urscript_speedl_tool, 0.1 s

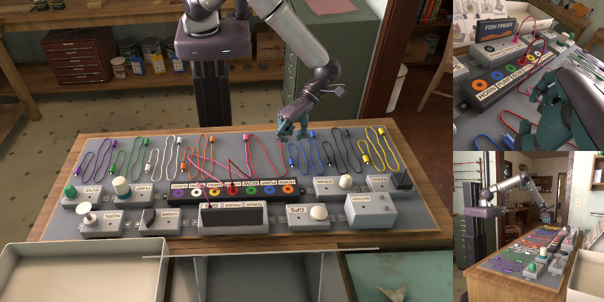R 154 694 771, -7 94 -33, -92 -19 -35, 16, tips 17 25 106, 17 68 108, 7 43 74, -10 41 66, -21 39 60. Base. Camera 1708, -4 68 73, 100 6 0

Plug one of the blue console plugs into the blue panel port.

speedl(in_tool([-0.083, -0.053, 0.108, 0.12, 0.51, 0.98]), a=5)
rq_move(219)
set_thumb([0.002, -0.002, 0.009])
set_index([-0.005, 0.028, 0.016])
set_middle([-0.010, -0.002, 0.007])
set_ring([0.001, -0.010, 0.002])
set_little([0.000, 0.000, 0.000])
set_base([0.000, 0.000, 0.00])
